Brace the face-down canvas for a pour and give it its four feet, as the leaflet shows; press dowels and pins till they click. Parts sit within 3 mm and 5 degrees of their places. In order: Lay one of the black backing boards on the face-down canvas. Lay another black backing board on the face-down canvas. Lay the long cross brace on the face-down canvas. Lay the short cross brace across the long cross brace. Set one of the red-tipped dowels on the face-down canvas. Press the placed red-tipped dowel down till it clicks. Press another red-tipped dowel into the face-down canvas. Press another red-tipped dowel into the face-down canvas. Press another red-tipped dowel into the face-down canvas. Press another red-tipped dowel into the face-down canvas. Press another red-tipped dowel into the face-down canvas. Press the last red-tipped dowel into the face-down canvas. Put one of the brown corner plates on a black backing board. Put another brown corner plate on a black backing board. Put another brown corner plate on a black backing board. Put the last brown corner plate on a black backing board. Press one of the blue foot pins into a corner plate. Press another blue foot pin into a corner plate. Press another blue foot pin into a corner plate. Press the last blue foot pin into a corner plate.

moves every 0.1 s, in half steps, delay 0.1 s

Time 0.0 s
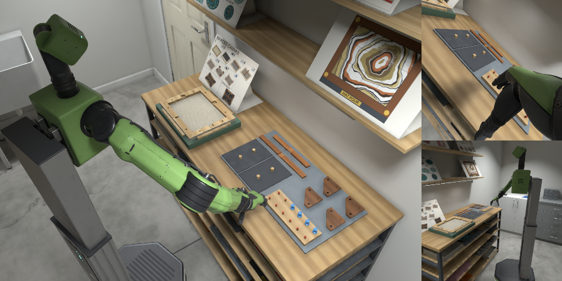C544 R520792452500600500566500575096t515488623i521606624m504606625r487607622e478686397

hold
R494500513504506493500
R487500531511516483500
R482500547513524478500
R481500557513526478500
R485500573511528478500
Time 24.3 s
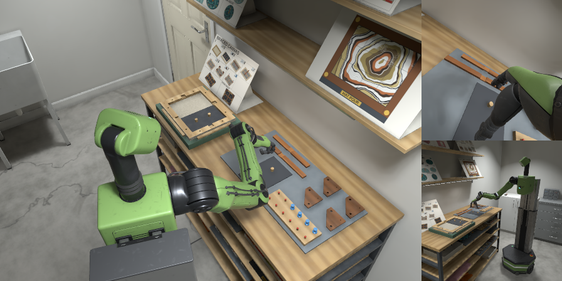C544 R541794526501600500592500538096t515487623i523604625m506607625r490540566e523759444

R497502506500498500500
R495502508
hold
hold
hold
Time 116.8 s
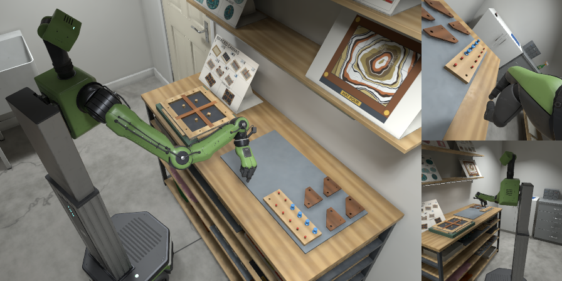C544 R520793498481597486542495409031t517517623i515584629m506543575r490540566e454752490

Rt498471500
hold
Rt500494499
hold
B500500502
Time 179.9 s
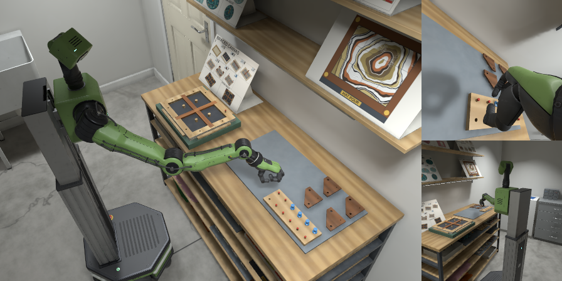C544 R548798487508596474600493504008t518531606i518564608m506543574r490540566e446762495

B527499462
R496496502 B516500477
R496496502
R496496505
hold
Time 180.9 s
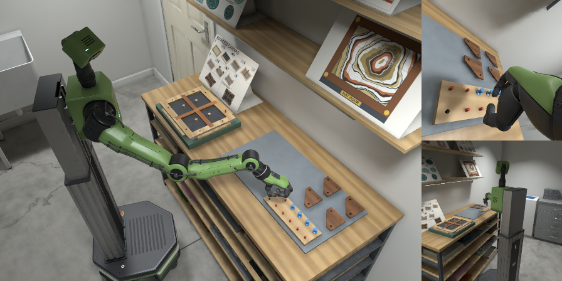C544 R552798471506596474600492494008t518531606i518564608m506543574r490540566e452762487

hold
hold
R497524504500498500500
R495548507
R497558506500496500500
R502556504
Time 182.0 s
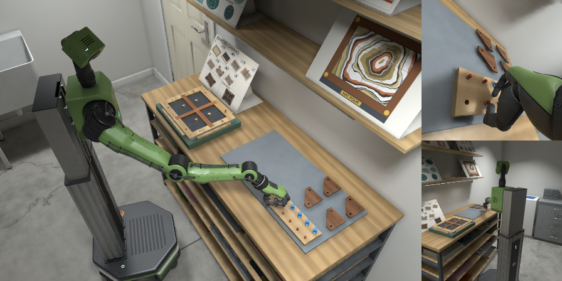C544 R551815472506596474600493497008t518531606i518564608m506543574r490540566e451764488

R500510500
R498506501500500500500
hold
R501500502
hold
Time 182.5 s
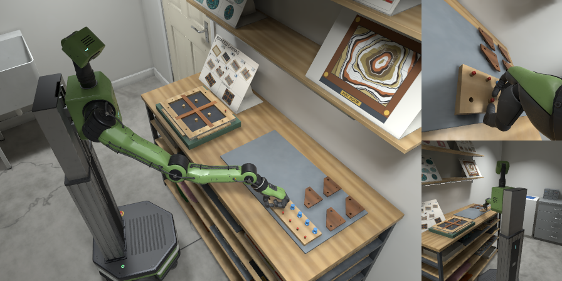C544 R551817472507596474600492498008t518531606i518564608m506543574r490540566e450765488

hold
Rt500504500i500495500
hold
Rt500504500i501495500
Ri501494499
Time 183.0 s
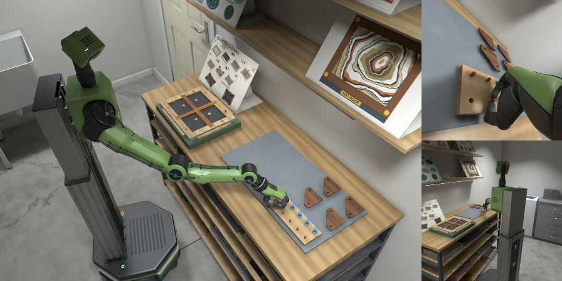C544 R551817472507596474600492498003t518534606i518560608m506543574r490540566e451765488

Ri501495500
Rt500502500i501495500
Rt500498500i500499500
Rt500501499i500498498m500500499r500500499
Rt501504497i501495496m500500497r500500497
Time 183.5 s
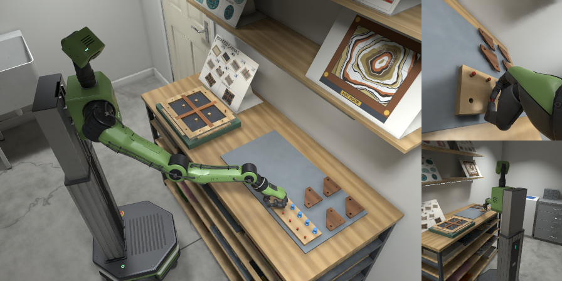C544 R551817472507596474600492498000t518534606i519555608m506543574r490540566e451765488

Rt501507496i501494496
R500498500m500500497r500500497
R500488500t501507497i501494497m500500497r500500497
R500478500m500500497
R500468500m500500497r500500497
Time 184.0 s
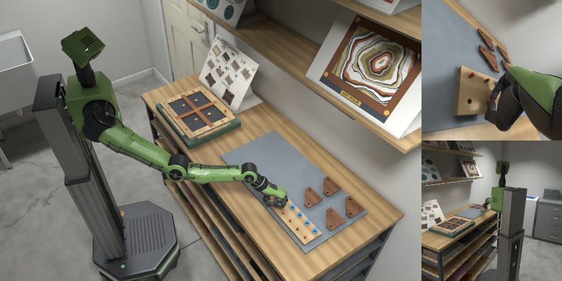C544 R551815472507596474600492498000t518536605i519554607m506543569r490540561e451765488

R499458503498500501500i501493497m500500497r500501497
R501450520498496501500
R501446540498492501500m500500497r500501498
R500454565500488500500
R498466582500484500500
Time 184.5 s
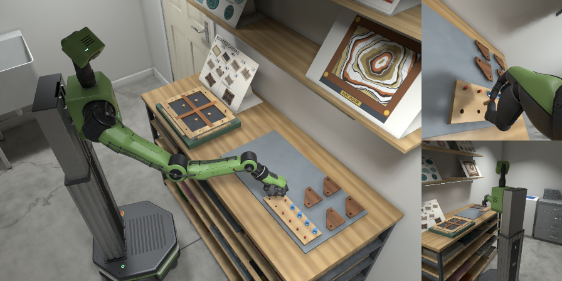C544 R551802481508596473600492503000t518536606i520554608m506543565r490541557e450765491

R495470590501482502500m500501498r500501499
R494468589501482502500
R493468585502482499500
R491470577502484499500
R492482549
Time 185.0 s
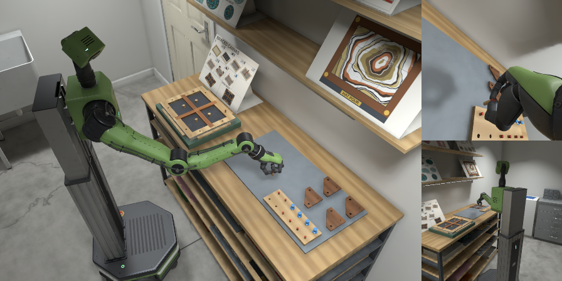C544 R549794504513596476598492520000t518536606i520554608m506544563r490542556e450768501

R498494517500496500500
hold
hold
R501500502 B500500501
B498500507
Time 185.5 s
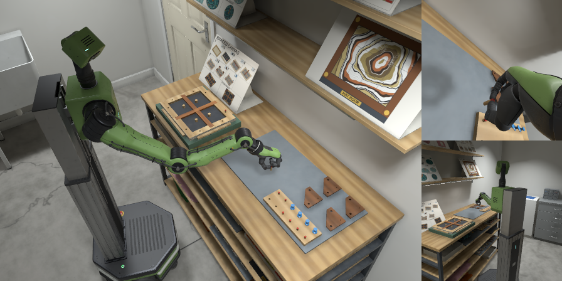C544 R549793506513596476597492522000t518536606i520554608m506544563r490542556e450768502

B494500518
R498498501 B489500533
B485499546
R497498503 B481499558
R500500504500500500500 B479499566
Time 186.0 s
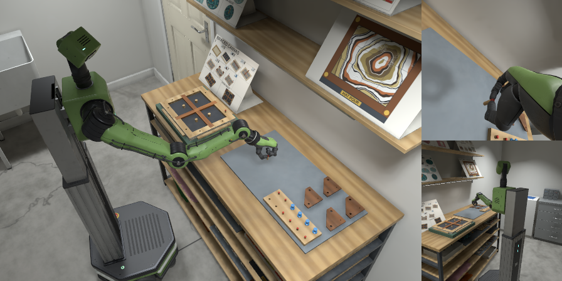C544 R546793530516596478594492534000t518536606i520554608m506544563r490542556e448768513

B477498573
R500498500 B475498577
B474498578
B475498577
B476498574
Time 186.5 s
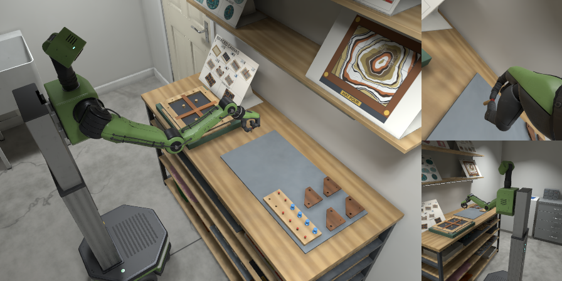C544 R532793573521596483582492556000t518536606i520554608m506544563r490542556e443767530

B478498568
B481498559
B484499548
B488499534
R502502498 B493499522
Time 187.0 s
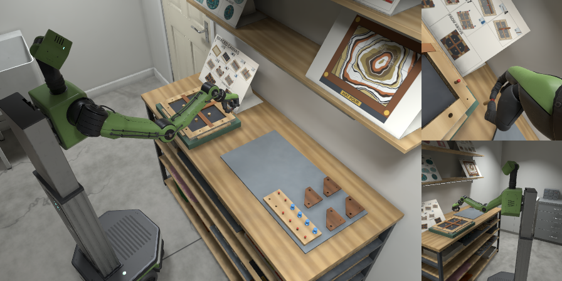C544 R511793608524596488568492573000t518536606i520554608m506544563r490542556e432767548

R502502498
R502502498
hold
hold
hold
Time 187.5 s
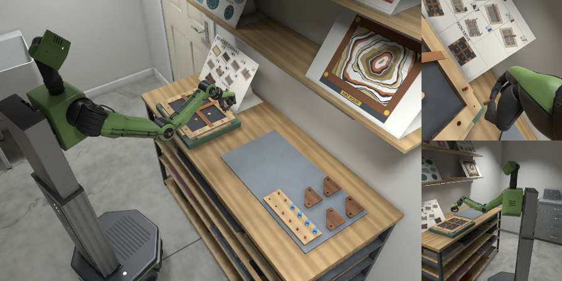C544 R508793611524596488566492574000t518536606i520554608m506544563r490542556e430768550

hold
hold
R474512484502500498500 B500500500
R450526469505500497500
R456538470503500496500
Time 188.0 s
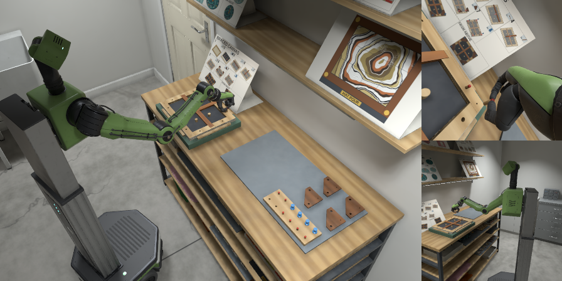C544 R503796608526596489566490574000t518536606i520554608m506544563r490542556e427775546

R476538484
R493528495500500500500
R498512502
hold
R498498500t502507497i500493496m500501500r500501499
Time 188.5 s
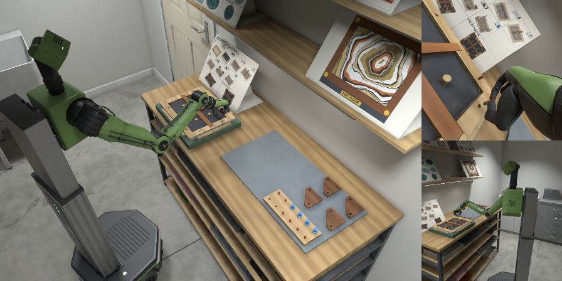C544 R500801606526596490566489574000t518536606i520554608m506544563r490542556e424779542

hold
hold
R502508500
R500514498
R500514498
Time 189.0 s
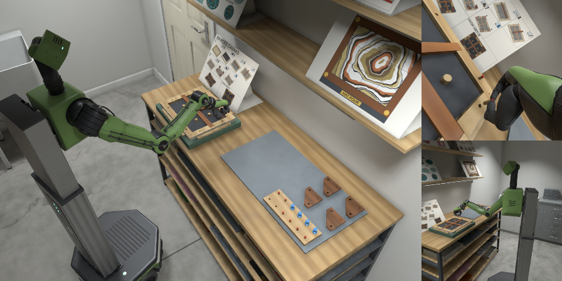C544 R500802606526596490566489574000t519536606i519554607m506545563r490543555e424779542

R500512500
R500510502
R500508502
R500508500
R498508500
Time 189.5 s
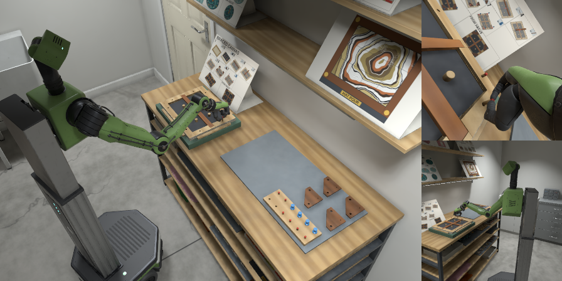C544 R500805606526596490566489574000t519536606i519554607m506545563r490543555e423780542

R498506500
hold
hold
hold
R500504500t501510495i502491494
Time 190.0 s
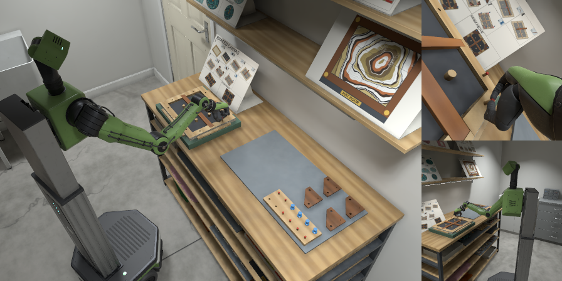C544 R500806606526596490566489574000t519536606i519554607m506545563r490543555e423780542

Rt501511495i502490494
R502506500
R502508500i502489494
hold
hold
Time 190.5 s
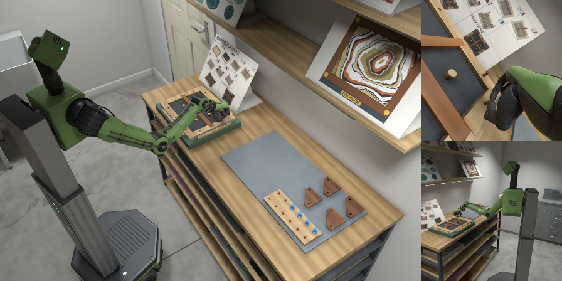C544 R500806606527596490566489574000t519536606i519554607m506545563r490543555e423780542

Rt502514493i503487492
R500508498t503518489i504483488
R500510498t503519489
R500514498
R502520498
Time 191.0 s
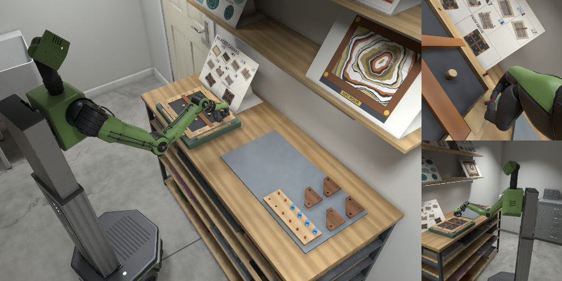C544 R500806606527596491566489574000t518536606i519554607m506545563r490543555e423780541

R503522496498500500500
R501524496
R503528496
hold
hold
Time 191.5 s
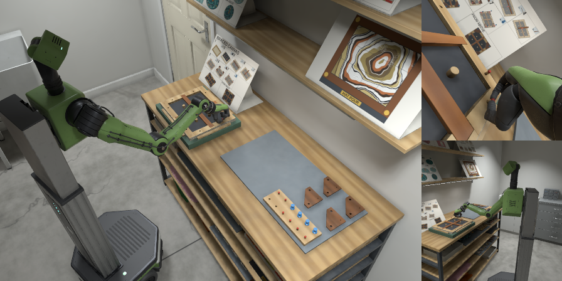C544 R500808606527596491566488575000t518536605i519554607m506545563r490543555e422781541

R500512498498500502500
R500508500
R500504500
R500502500
hold
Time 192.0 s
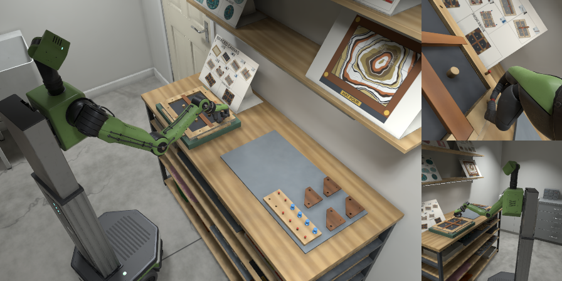C544 R500808606527596490566489575000t518536606i519554608m506545563r490543555e422781541

R500502500
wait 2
Rt502513493i503488492
Rt500503499i500497499
Rt500499500i500501500
Rt500497500i500502500
Rt500496501i499504500
Rt500495501i499507500m500500501r500499501
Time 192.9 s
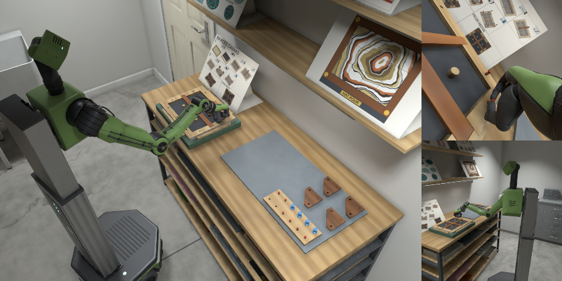C544 R500808606526596490566489575001t518534606i519556608m506545563r490543555e422781541

Rt500495501i499508500m500499505r500498505
Rt500499500m500498507r500497506
Ri500502500m500498508r500498507
Rm500500506r500499506
R500496500m500500504
